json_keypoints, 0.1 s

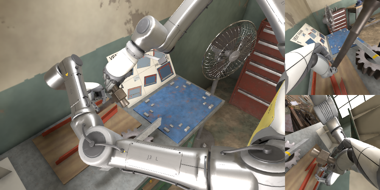R 597 161 355, 42 -3 -91, 7 100 0, 13, tips 15 30 134, 17 70 135, 7 49 68, -11 46 60. L 706 152 177, -26 2 -97, 6 100 0, 6, tips 16 -35 134, 17 -65 135, 7 -48 67, -11 -47 60. Base. Camera 177 543 834, 44 -58 -68, -79 -61 0
{"right": {"points": [546.4, 164.6, 464.0, 595.9, 144.8, 355.3, 598.2, 178.2, 355.4], "thumb": [15.1, 29.7, 133.9], "index": [16.9, 70.0, 135.3], "middle": [7.3, 48.6, 67.7], "ring": [-10.7, 46.3, 60.0]}, "left": {"points": [736.8, 150.2, 293.2, 706.5, 165.1, 177.3, 704.8, 139.5, 177.3], "thumb": [16.0, -34.9, 133.8], "index": [17.4, -65.2, 135.1], "middle": [6.8, -48.3, 67.3], "ring": [-11.1, -47.0, 60.2]}, "base": [0.0, 0.0, 0.000]}

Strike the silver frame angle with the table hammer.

{"right": {"points": [545.8, 163.8, 465.3, 595.7, 150.5, 356.5, 597.0, 170.5, 356.6], "thumb": [15.2, 32.7, 133.4], "index": [17.5, 66.5, 134.9], "middle": [7.2, 48.1, 68.2], "ring": [-10.6, 46.1, 60.2]}, "left": {"points": [736.1, 150.1, 293.2, 705.9, 162.2, 177.3, 704.6, 142.3, 177.3], "thumb": [19.0, -73.8, 114.8], "index": [24.2, -26.1, 114.1], "middle": [6.7, -48.3, 67.3]}, "base": [0.1, 0.0, 0.000]}
